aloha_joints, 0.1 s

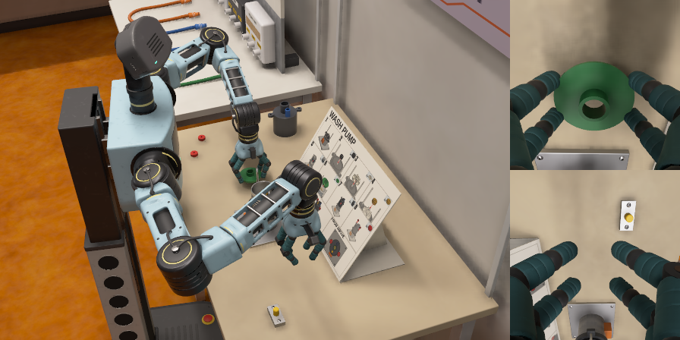R joints 105 85 -91 118 -82 102 24, 386 -364 205, 0 0 -100, -99 -17 0, 27, tips 19 -22 131, 19 21 131, -19 21 131, -19 -21 131. L joints 93 53 -111 133 -102 75 92, 329 150 42, 0 -1 -100, 98 17 0, 54, tips 19 34 131, 19 -36 131, -19 -36 131, -19 35 131. Torso joints 706. Base. Camera 179 -1376 1277, 8 78 -62, 99 -14 -4
[1.621, 0.917, -1.935, 2.323, -1.775, 1.308, 1.603, 0.49, 0.019, 0.034, 0.131, 0.019, -0.036, 0.131, -0.019, -0.036, 0.131, -0.019, 0.035, 0.131, 1.837, 1.477, -1.590, 2.053, -1.431, 1.775, 0.423, 0.24, 0.019, -0.022, 0.131, 0.019, 0.021, 0.131, -0.019, 0.021, 0.131, -0.019, -0.021, 0.131, 0.706, 0.000, 0.000, 0.000]

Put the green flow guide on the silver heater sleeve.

[1.648, 0.923, -1.906, 2.337, -1.728, 1.337, 1.599, 0.36, 0.019, 0.026, 0.130, 0.019, -0.022, 0.129, -0.019, -0.022, 0.129, -0.019, 0.022, 0.129, 1.837, 1.476, -1.590, 2.053, -1.431, 1.775, 0.422, 0.25, 0.019, -0.022, 0.131, 0.019, 0.022, 0.131, -0.019, 0.021, 0.131, -0.019, -0.021, 0.131, 0.706, 0.000, 0.000, 0.000]
